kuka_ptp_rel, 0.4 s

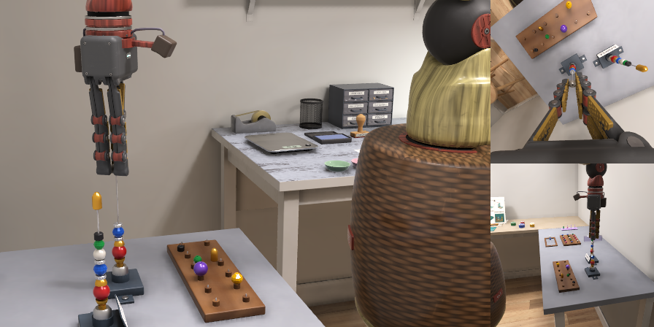R joints -22 18 24 90 0 48 30, 576 223 201, -1 0 -100, 13 99 0, 13. Torso joints 249. Camera 357 1159 449, 3 -97 -26, -100 -3 1

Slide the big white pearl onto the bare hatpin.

PTP_REL {A1 -0.01, A2 2.61, A3 1.93, A4 -0.31, A5 0.00, A6 -4.19, A7 0.01}
GRIP(8.2)
